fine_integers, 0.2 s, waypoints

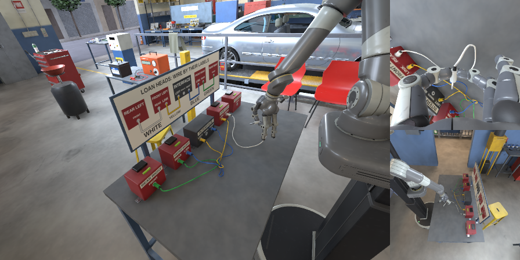R 416 -162 126, 24 -11 -96, -73 63 -25, 8, tips 0 -18 157, 30 98 176, 0 13 160, -30 94 176. Base. Camera 286 685 679, 44 -69 -58, -87 -49 -8
41557,-16182,12623,-12410,26754,-2990,845,0,-1840,15694,3034,9767,17551,0,1336,15951,-3034,9407,17588,0,0,0

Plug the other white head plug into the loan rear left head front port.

43106,-24823,12595,-8537,27163,-4589,0,0,-935,15227,3034,9815,17522,0,-168,15107,-3034,9413,17582,-32,-1,-6
